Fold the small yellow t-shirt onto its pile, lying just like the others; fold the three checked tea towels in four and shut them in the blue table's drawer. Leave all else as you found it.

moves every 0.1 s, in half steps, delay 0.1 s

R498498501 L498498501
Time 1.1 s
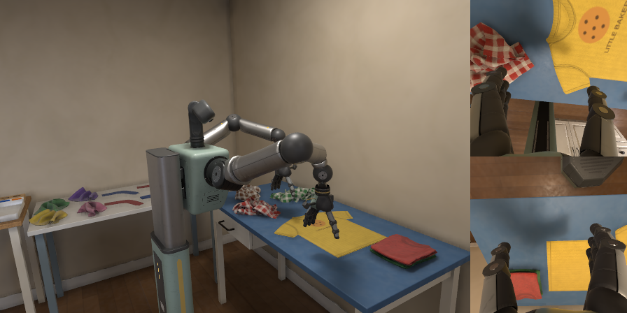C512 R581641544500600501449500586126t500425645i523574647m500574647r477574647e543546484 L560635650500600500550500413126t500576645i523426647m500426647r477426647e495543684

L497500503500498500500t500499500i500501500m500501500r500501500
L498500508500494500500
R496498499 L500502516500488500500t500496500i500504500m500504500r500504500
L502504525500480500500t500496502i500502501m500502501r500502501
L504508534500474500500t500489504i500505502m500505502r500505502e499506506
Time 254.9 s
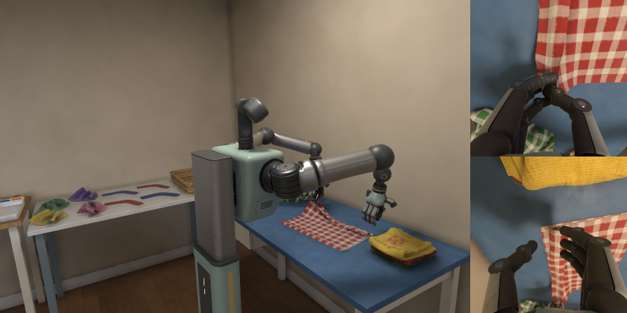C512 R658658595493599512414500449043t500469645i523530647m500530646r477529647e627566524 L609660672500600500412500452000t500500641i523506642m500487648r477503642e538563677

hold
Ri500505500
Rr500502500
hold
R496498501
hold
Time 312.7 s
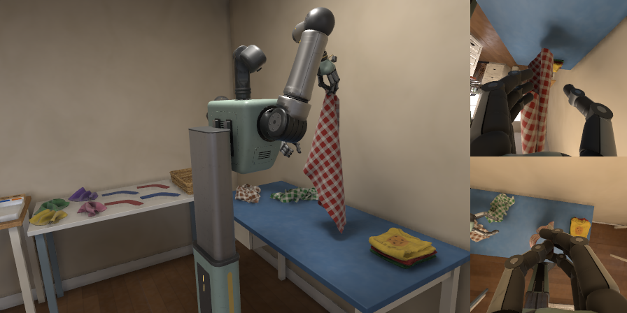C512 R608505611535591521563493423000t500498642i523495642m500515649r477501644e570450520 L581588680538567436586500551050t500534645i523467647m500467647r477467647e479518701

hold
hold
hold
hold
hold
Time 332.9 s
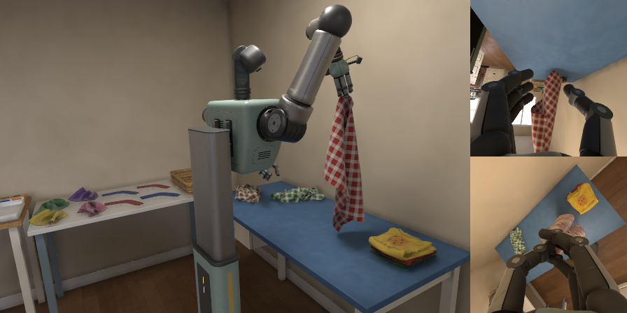C512 R617509588533592520494523403000t500502640i523494641m500516649r477495641e577453500 L551624690539567437585499553050t500534645i523467647m500467647r477467647e464533700

R502504484489468493500 L494504509500502500500
R500504484489472493500 L492504508
R499504485491476496500 L492504506500502500500
R500504490495484497500 L495502503500502500500
R502502492497490497500 L498500501
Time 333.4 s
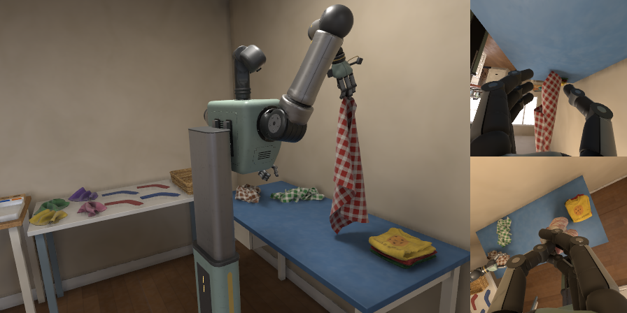C512 R618510585533592520518514403000t500502640i523494641m500516650r477495641e577454497 L549625693538567436586500551050t500534645i523467647m500467647r477467647e466533701

hold
hold
hold
hold
hold
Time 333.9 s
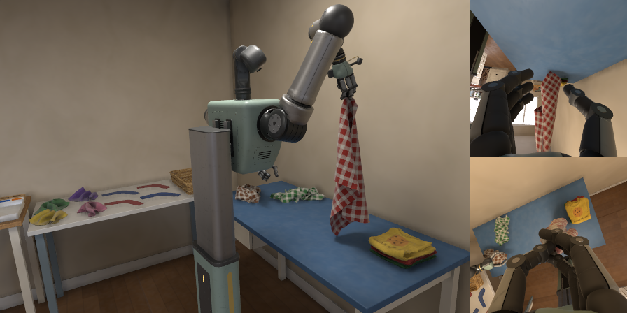C512 R618510585533592519520513403000t500502640i523494641m500516650r477495641e577454497 L549625693538567436586500551050t500534645i523467647m500467647r477467647e466533701

hold
R499504498
R496510499500498502500
R494522501498496501500e519508508
R491530504496494501500e531512509
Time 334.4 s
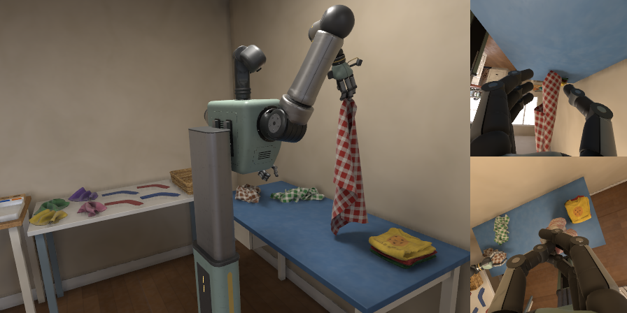C512 R617513586532593519521513403000t500502640i523494641m500516650r477495641e579455497 L549625693538567436586500551050t500534645i523467647m500467647r477467647e466533701

R488538507496492501500e532512512
R488542509496492501500
R485542511498492501500
R484538515498494501500
R484538517497496503500
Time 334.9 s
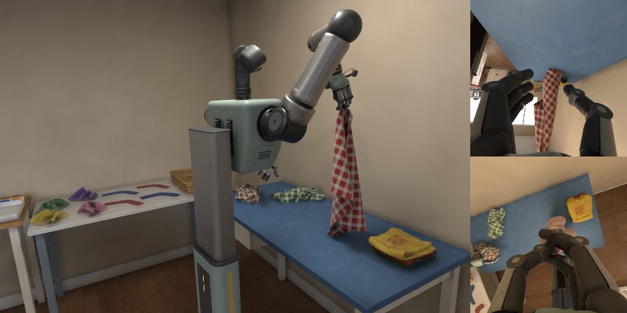C512 R614524590530594518528509404000t500502640i523494641m500516650r477495641e585457501 L549625693538567436586500551050t500534645i523467647m500467647r477467647e466533701

R483536521497496503500
R482536523498496501500
R482534525498496501500
R480534524499496504500
R480532526499496504500
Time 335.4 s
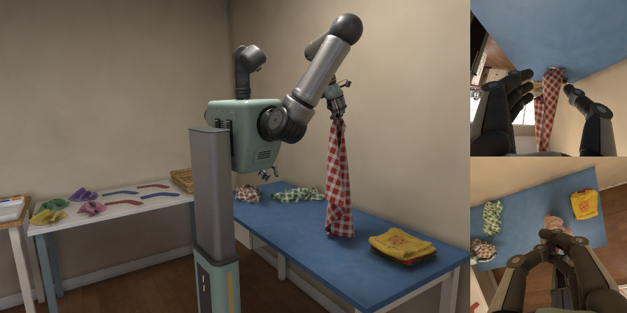C512 R609534597526595516531507405000t500502640i523494641m500516650r477495641e589458509 L549625694538567436586500551050t500534645i523467647m500467647r477467647e466533701

R480530526498498501500
R479530528498496501500e500502545
R479532530
R479530530498496501500
R479530528497496503500
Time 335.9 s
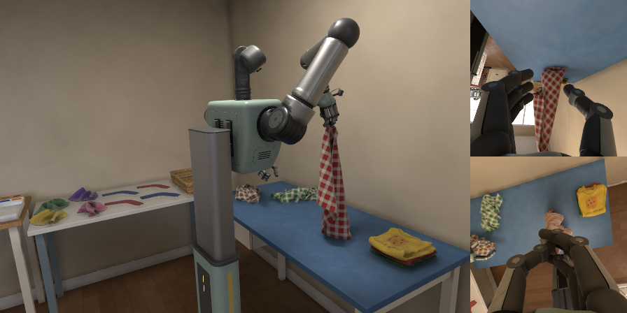C512 R604543606524596515534506406000t500502640i523494641m500516650r477495641e590459520 L549625693538567436586500551050t500534645i523467647m500467647r477467647e465533701

R480532526
R480532526500498502500
R477532527500498502500
R477532527500500502500
R478534526500500502500
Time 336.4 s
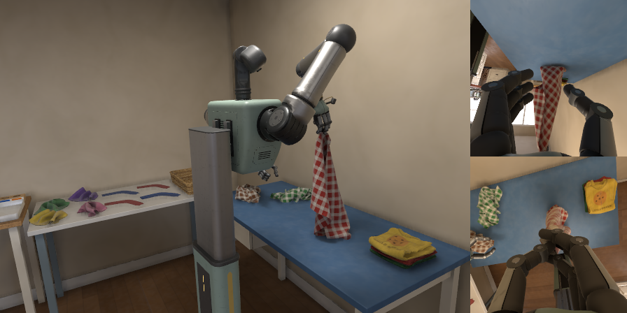C512 R598553615522597513535505406000t500502640i523494641m500516650r477495641e591462531 L549625693538567436586500551050t500534645i523467647m500467647r477467647e465533701

R476536523500500502500
R476534523500500502500
R476532525499500504500
R477530527
R477526527500500502500e491512545
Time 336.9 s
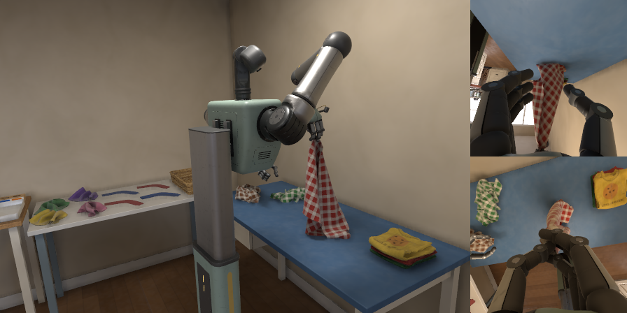C512 R592562622519597512535505406000t500502640i523494641m500516650r477495641e592466542 L549625693538567436586500551050t500534645i523467647m500467647r477467647e465533700

R475524527e487510546
R477520529500500502500
R476516531
R478514534
R477512536
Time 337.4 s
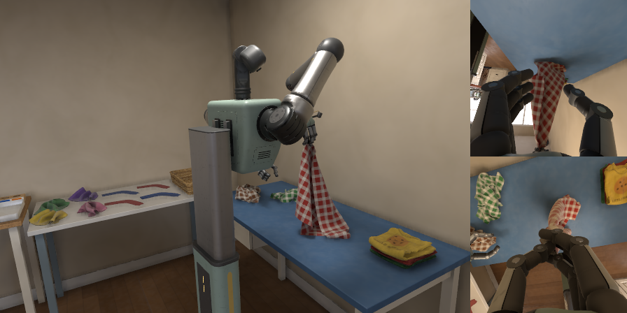C512 R586567631518598511535504406000t500502640i523494641m500516650r477495641e589469553 L549625693538567436586500551050t500534645i523467647m500467647r477467647e465533701

R475510537
R475508537
R476506533
R481502528
R487500522
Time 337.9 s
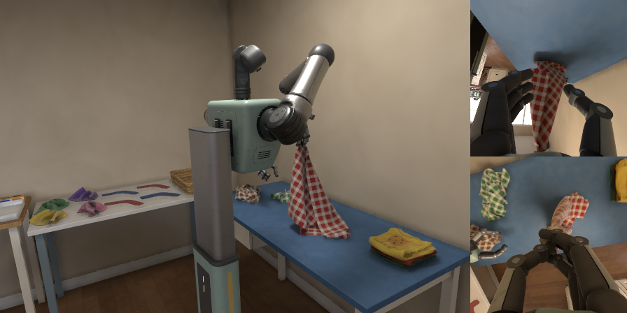C512 R580570642518598511535504406000t500502640i523494641m500516650r477495641e583473563 L549625694538567436586500551050t500534645i523467647m500467647r477467647e465533701

R491500510
R496500501
R499498498
hold
hold
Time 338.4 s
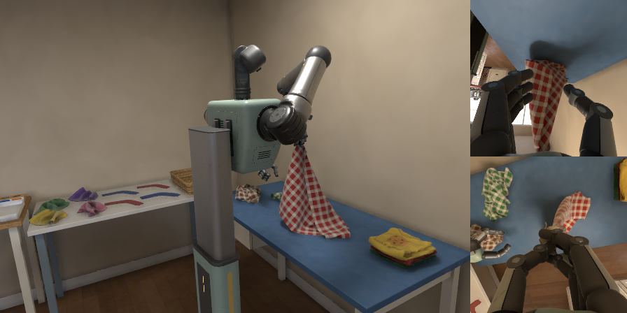C512 R579570644518598511535504406000t500502640i523494641m500516650r477495641e582473565 L549625693538567436586500551050t500534645i523467647m500467647r477467647e465533701

hold
hold
hold
hold
hold
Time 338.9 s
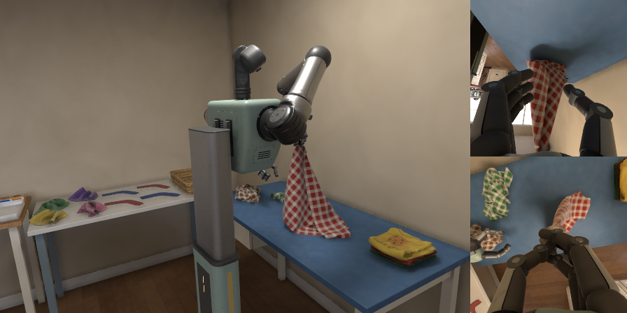C512 R579570644518598511535504406000t500502640i523494641m500516650r477495641e582473565 L549625693538567436586500551050t500534645i523467647m500467647r477467647e465533701

hold
hold
hold
hold
hold
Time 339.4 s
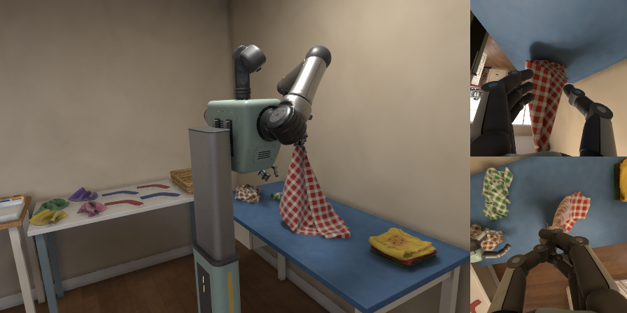C512 R579570644518598511535504406000t500502640i523494641m500516650r477495641e582473565 L549625693538567436586500551050t500534645i523467647m500467647r477467647e465533701

hold
hold
hold
hold
hold
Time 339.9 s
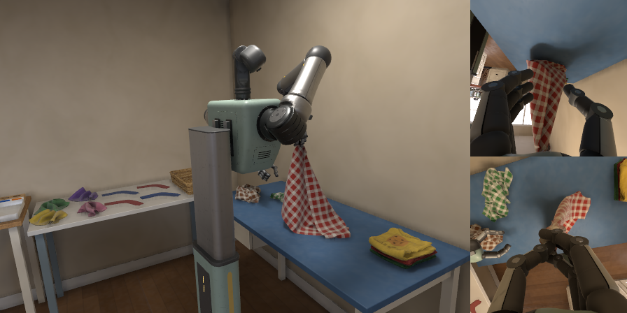C512 R579570644518598511535504406000t500502640i523494641m500516650r477495641e582473565 L549625693538567436586500551050t500534645i523467647m500467647r477467647e465533701

hold
hold
hold
hold
hold
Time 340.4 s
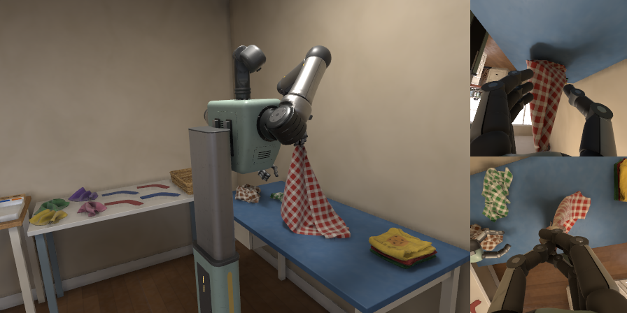C512 R579570644518598511535504406000t500502640i523494641m500516650r477495641e582473565 L549625693538567436586500551050t500534645i523467647m500467647r477467647e465533701

hold
hold
hold
hold
hold
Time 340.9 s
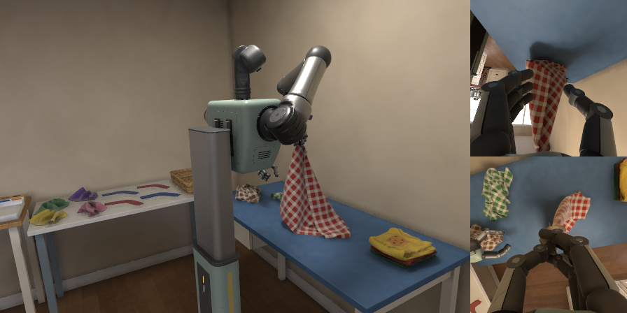C512 R579570644518598511535504406000t500502640i523494641m500516650r477495641e582473565 L549625693538567436586500551050t500534645i523467647m500467647r477467647e465533701

hold
hold
hold
hold
hold
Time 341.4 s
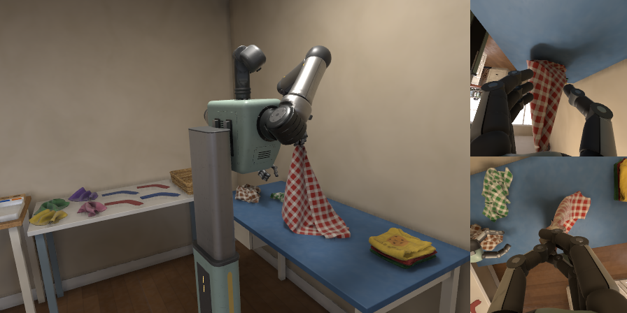C512 R579570644518598511535504406000t500502640i523494641m500516650r477495641e582473565 L549625693538567436586500551050t500534645i523467647m500467647r477467647e465533701

hold
hold
hold
hold
hold
